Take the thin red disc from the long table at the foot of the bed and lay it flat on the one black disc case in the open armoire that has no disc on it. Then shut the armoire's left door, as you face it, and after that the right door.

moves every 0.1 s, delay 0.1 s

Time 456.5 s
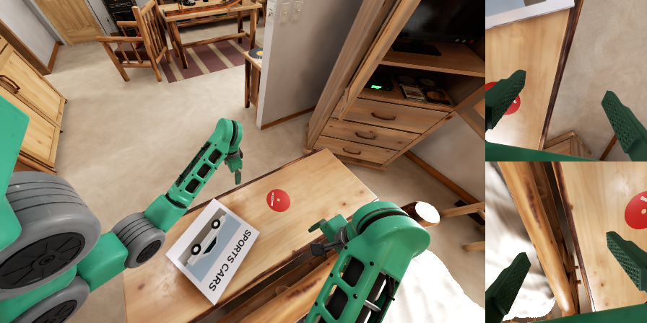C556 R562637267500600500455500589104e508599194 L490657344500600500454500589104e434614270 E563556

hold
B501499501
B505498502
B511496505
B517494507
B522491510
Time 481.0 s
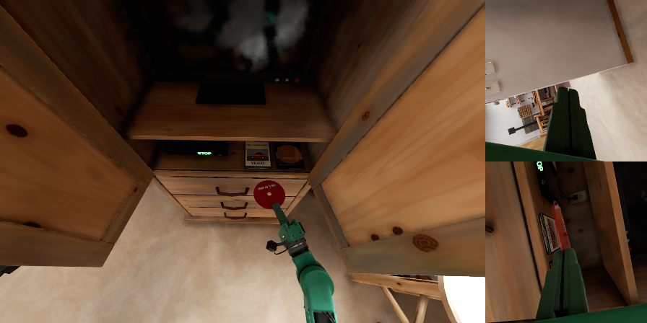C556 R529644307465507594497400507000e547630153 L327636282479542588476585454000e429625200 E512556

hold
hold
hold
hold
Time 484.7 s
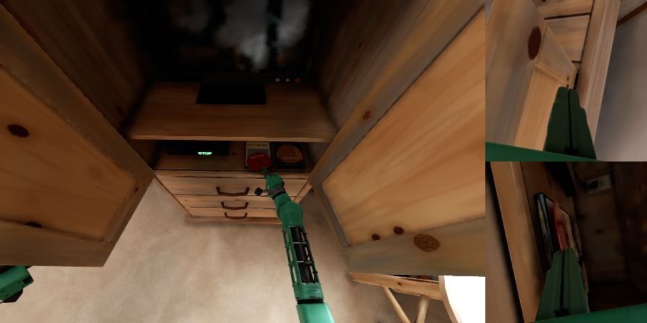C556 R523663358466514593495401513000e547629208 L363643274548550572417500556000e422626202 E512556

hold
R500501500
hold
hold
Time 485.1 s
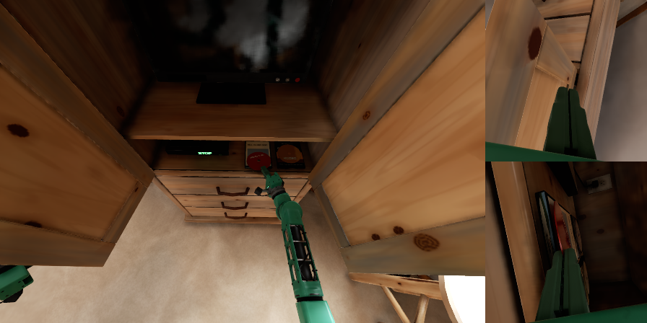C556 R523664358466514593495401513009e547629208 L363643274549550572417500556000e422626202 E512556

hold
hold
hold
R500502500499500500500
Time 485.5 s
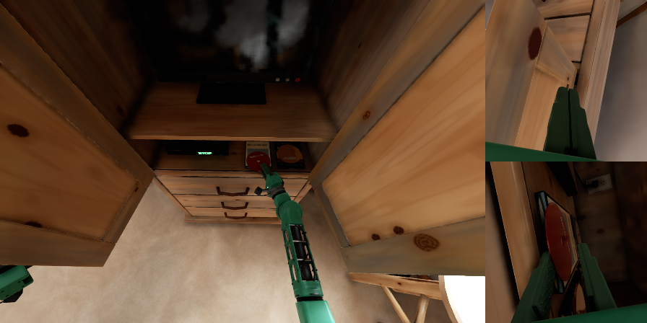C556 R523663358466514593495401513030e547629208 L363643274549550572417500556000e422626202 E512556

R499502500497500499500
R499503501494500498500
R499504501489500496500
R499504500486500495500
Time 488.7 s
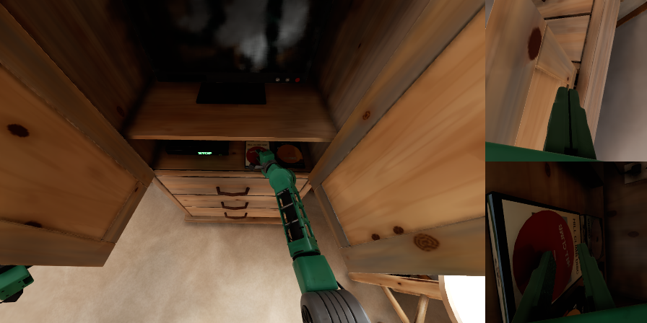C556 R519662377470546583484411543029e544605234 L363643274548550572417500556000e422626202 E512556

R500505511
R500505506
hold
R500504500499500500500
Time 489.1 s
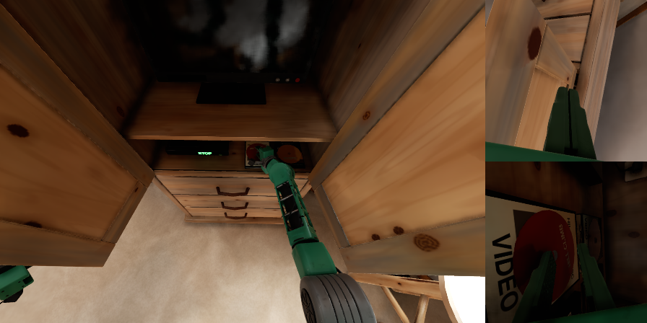C556 R519662381470546583484411543029e544602239 L363643274548550572417500556000e422626202 E512556

hold
hold
R500504498
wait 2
R500501498
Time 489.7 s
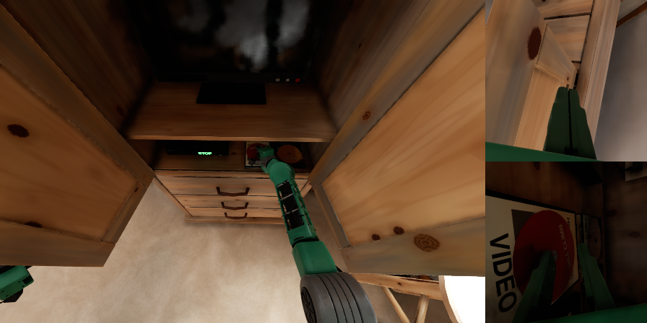C556 R519662381470546583484411544029e544601239 L363643274549550572417500556000e422626202 E512556

R500497496
R501491487
R501486478
R502485468
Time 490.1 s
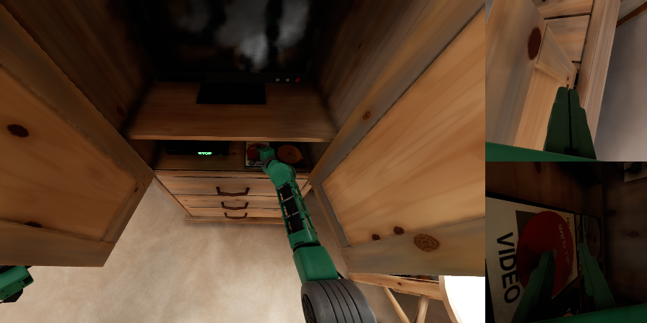C556 R520659376470547583484412544030e544604233 L363643274549550572417500556000e422626202 E512556

R503487463
R504487459e504523452
R504486454e504528448
R504485449e504526444
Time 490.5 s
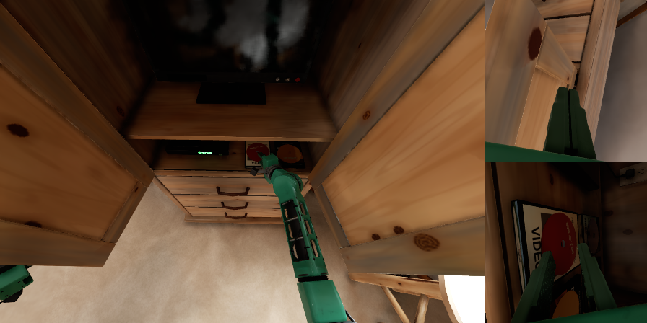C556 R521653360470547583484412544030e546613213 L363643274549550572417500556000e422626202 E512556

R504486448
R504487454
R503490468
R502493482
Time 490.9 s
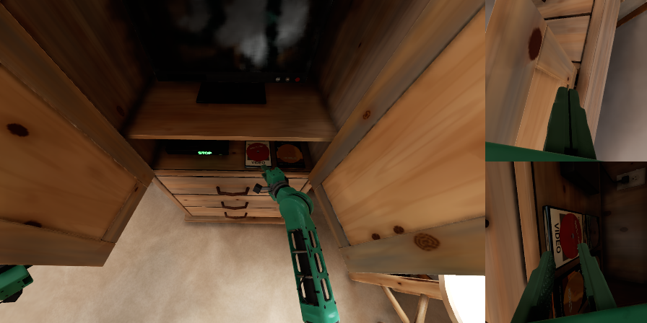C556 R523649341470547583484412544030e547618194 L363643274549550572417500556000e422626202 E512556

R500497493
hold
hold
R500500500
R500500500500500500470
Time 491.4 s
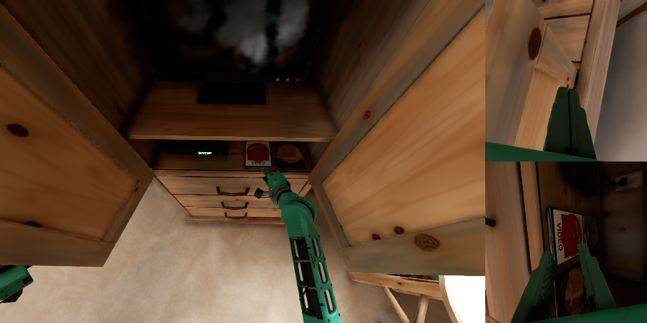C556 R523648339470547583484412544030e547618192 L363643274549550572417500556000e422626202 E512556

R501500497500499499500 L502500499
R502501492500498497500 L505500498
R505503482501496494500 L511500497
R508505472501494490500 L518500495
R511507463501493486500 L526500493
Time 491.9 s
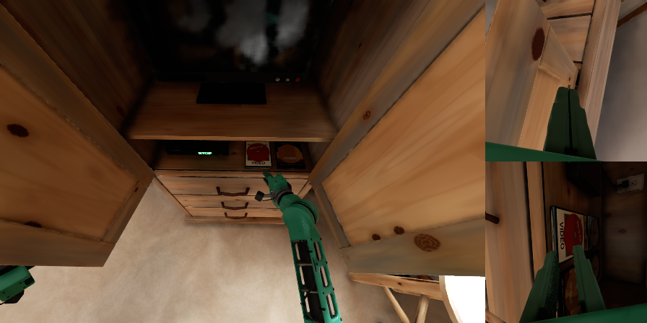C556 R524648335470548582477413543011e548619186 L366643274548550572417500556000e426626201 E512556

R513507458501491483500 L532500492
R513508454501490482500 L537500492
R513509453501490482500 L541500494
R514509453501490482500 L547501496
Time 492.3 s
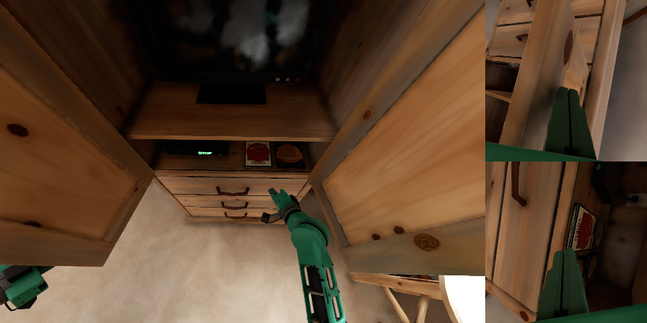C556 R529651317472554579452420537000e548619170 L379643270548550572417500555000e440626196 E512556

R515508453501490482500 L552501498
R514507453501490482500 L556500501
R514508453501490482500 L559500505
R514509453501490482500 L559500509
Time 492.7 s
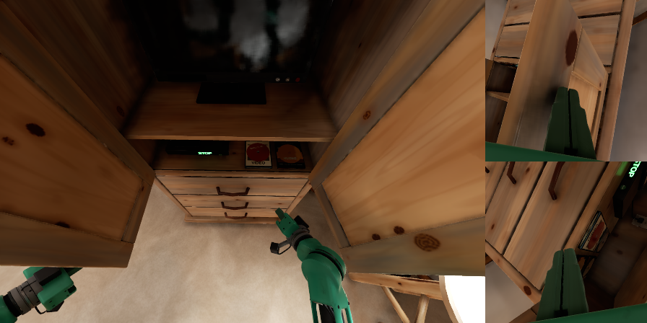C556 R535654298475559577429435528000e548616153 L401643270548550572417500556000e459623187 E512556

R514509453501489482500e497492475 L560500513e529498458
R514508453501489482500e496497478 L559500518500499500500e516499450
R514507453502490482500 L557500522
R515507453503491482500 L554500526500497500500
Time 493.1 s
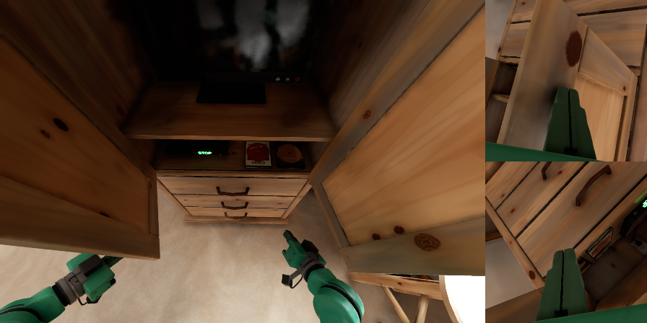C556 R540657279480565574412455515000e545614136 L425643276547551572416500555000e466620167 E512556

R516508454502490483500 L550500528501495499500
R520505458501490484500 L547500532501494499500
R526503462501489486500 L544500537500493500500
R532501467501489489500e440507498 L541499540501493500500e458505495
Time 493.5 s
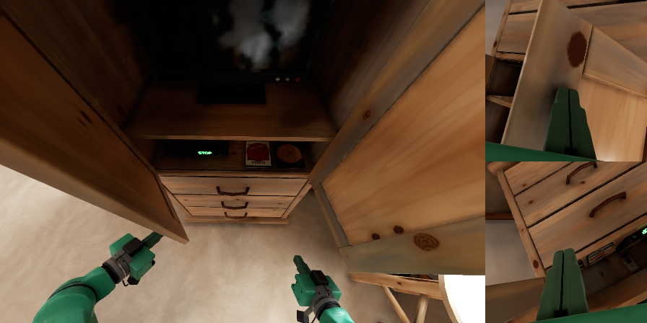C556 R548660261485566573403477501000e534610122 L445643288543551575413500549000e446618152 E512556

R536499472502489492500 L537498541501493500500
R540496476502489493500 L535500542500493500500
R543496476502488493500 L533497545501493500500
R546495475502487493500e477510540 L531499548501493499500e485530552
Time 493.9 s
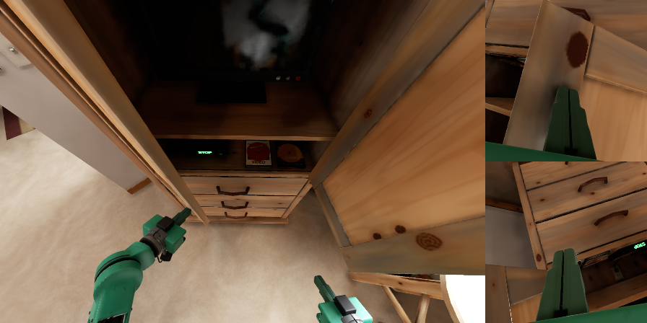C556 R562658249481566572402489485000e509614136 L459642304535551579409500541000e429623163 E512556

R549494477503487494500e496528569 L529499552501493499500e494521534
R552493481504487496500e506523544 L526499555500492500500e504522562
R555491491506487497500e544535555 L522500556499492500500e505513539
R553488500507487501500e535525528 L519498558500492500500e515514563
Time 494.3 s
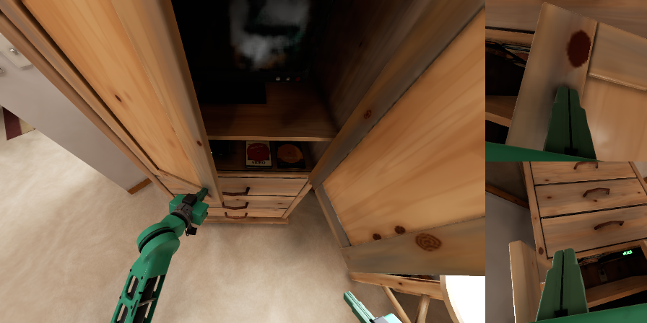C556 R581656240475565572405498469000e512624160 L470643324527550582405500532000e429631185 E512556

R554484512509488502500e572531533 L514499552499494500500e510508538
R548482521509489504500e546520517 L509498544499495500500e514505545
R536482530507491504500e561515518 L505502531499496500500e508502524
R520482536505493504500 L502500523499497500500e508499523
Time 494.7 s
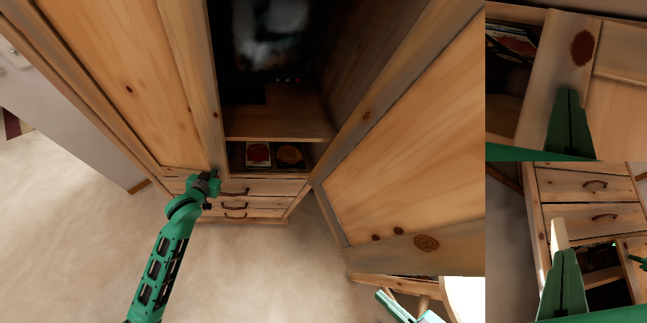C556 R600650245462554575411501455000e538632171 L475643344521550584403500523000e434634204 E512556

R507484540503496502500 L500502514499498501500e505498514
R495487538502499501500 L499498510e503499509
R491491531 L499501504500499500500e501500503
R493494521 Le501500501
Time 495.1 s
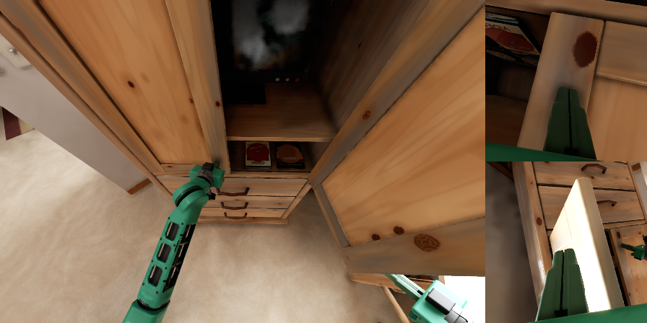C556 R602644261456550575414500449000e548633174 L476642350518550585402500521000e436633208 E512556

R497497511
L500500500
hold
hold
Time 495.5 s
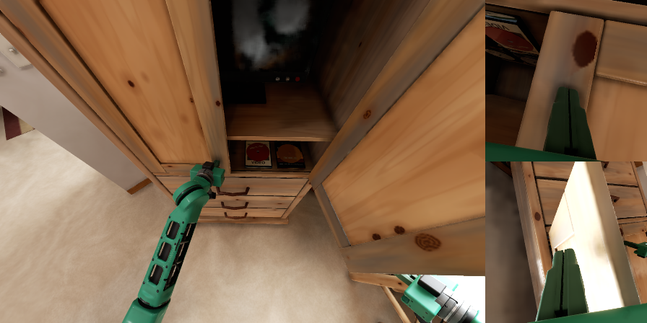C556 R601642265456550575414500450000e548633174 L476642350518550585402500521000e436632208 E512556

hold
R497499500e496494498 L497500495500500500540e498495493
R492499499 L492499488500500500540
R484500497 L485498477500500500540
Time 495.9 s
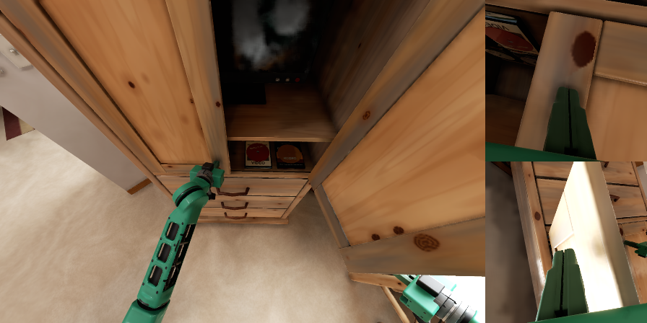C556 R600643265457550575413500450000e546633173 L475643348518550585402500521000e435633206 E512556

R477502496 L478499467500500500540
R470500496 L470497461500500500540
R464500496 L463497458500500500540
R457501497 L458496458500500501540
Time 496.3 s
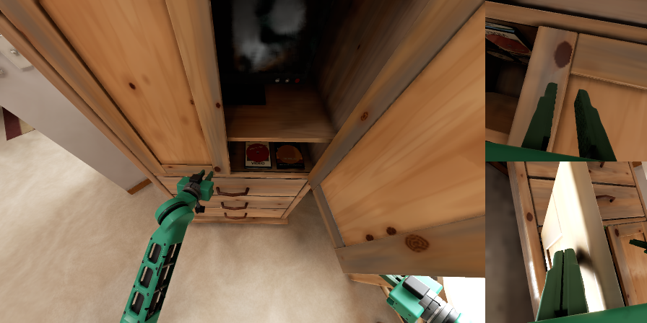C556 R589644264457550575413500450000e538633167 L463642333518550585402500521033e431632190 E512556

R452501498 L456496458500500500540
R447500501 L457497460500500500540
R444500504 L459497462500500500540
R442500509 L466497469500500500540
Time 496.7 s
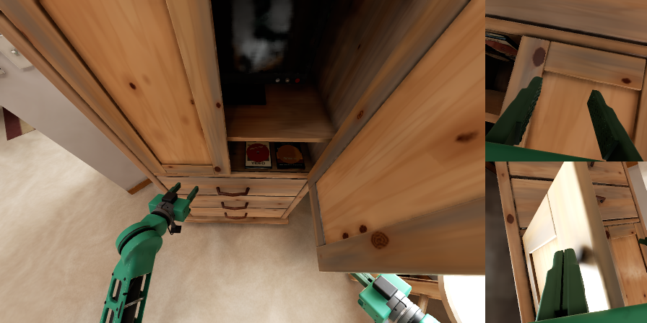C556 R568644264457550575413500450000e526628154 L446641317518550585402500521069e432627170 E512556

R441500513 L474498477500500500535
R441499518500500500500 L484499487
R442499522 L492500493
R445500526501502500500
